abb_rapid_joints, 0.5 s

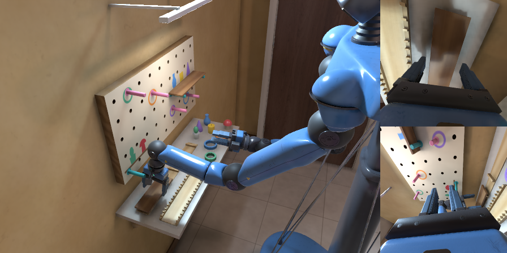R joints -27 -18 116 -98 -13 3, 508 -57 195, 96 23 17, 17 -2 -98, 29. L joints -1 38 64 0 -92 -89, 688 205 50, 17 0 -98, 98 -1 17, 84. Torso joints 643. Base. Camera 143 951 949, 36 -76 -54, -91 -41 -5
T_ROB_R: MoveAbsJ [-26.8,-18.5,116.4,-98.3,-13.5,3.0], vmax, fine, tool0;
T_ROB_R: g_MoveTo 29.0;
T_ROB_L: MoveAbsJ [-1.1,37.6,64.1,-0.1,-91.7,-89.3], vmax, fine, tool0;
T_ROB_L: g_MoveTo 84.2;
Set_torso [643.5];
Set_base [0.0,0.0,0.0];

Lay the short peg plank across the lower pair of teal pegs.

T_ROB_R: MoveAbsJ [-38.8,-16.0,98.3,-134.4,-28.8,38.9], vmax, fine, tool0;
T_ROB_L: MoveAbsJ [-1.1,37.6,64.0,-0.1,-91.6,-89.3], vmax, fine, tool0;
